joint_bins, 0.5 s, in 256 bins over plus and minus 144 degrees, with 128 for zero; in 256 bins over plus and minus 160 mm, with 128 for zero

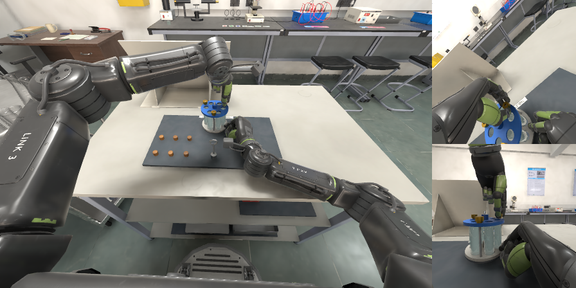R joints 49 33 -71 115 -19 -61 115, 547 -19 876, 62 54 -57, 78 -32 54, 0, tips 21 44 81, 17 51 125, 6 43 74, -10 41 66, -22 39 60. L joints 101 14 -91 81 64 -73 63, 594 -9 962, 8 -1 -100, -99 13 -8, 8, tips 15 -35 124, 23 -59 125, 5 -58 125, -10 -42 56, -22 -41 51. Torso joints 307. Base. Head 2 48. Camera 94 5 1274, 67 3 -74, 4 -100 0

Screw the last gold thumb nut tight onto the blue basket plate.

128 128 128 128 128 128 128 1 128 128 128 128 128 128 128 128 128 128 128 128 128 128 128 122 131 137 117 155 137 68 0 128 128 128 128 129 127 128 128 128 128 128 128 128 128 128 129 128 128 128 128 128
